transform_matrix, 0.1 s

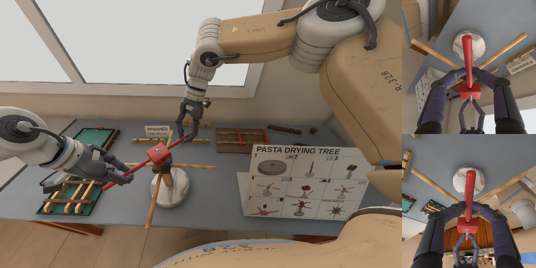R 427 -61 261, -16 33 -93, -90 -43 0, 6, tips 0 -12 146, 0 11 146. L 340 122 260, 16 -34 -93, 90 43 0, 6, tips 0 12 145, 0 -11 146. Base. Camera 98 -23 612, 67 -21 -72, -29 -96 0
right matrix: 0.403 -0.901 -0.159 0.427 -0.837 -0.433 0.334 -0.061 -0.370 -0.001 -0.929 0.261; gripper: 0.006; thumb: 0.000 -0.012 0.146; index: 0.000 0.011 0.146
left matrix: -0.399 0.902 0.163 0.340 0.836 0.431 -0.341 0.122 -0.377 0.000 -0.926 0.260; gripper: 0.006; thumb: 0.000 0.012 0.145; index: 0.000 -0.011 0.146
base: 0.000 0.000 0.000

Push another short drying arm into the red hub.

right matrix: 0.409 -0.898 -0.162 0.425 -0.834 -0.440 0.333 -0.057 -0.370 0.000 -0.929 0.261; gripper: 0.000; thumb: 0.000 0.007 0.137; index: 0.000 -0.016 0.131
left matrix: -0.398 0.903 0.163 0.342 0.836 0.430 -0.341 0.118 -0.378 0.001 -0.926 0.260; gripper: 0.000; thumb: 0.000 -0.006 0.136; index: 0.000 0.016 0.131
